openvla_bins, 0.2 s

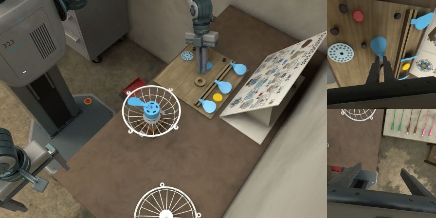R -315 203 697, -3 49 87, -63 67 -40, 128. L 170 -176 1160, 10 81 59, 86 23 -46, 11. Base. Camera 952, 3 -49 -87

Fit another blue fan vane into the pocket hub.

128 128 128 128 128 128 255 128 124 120 128 128 129 17 128 128 128
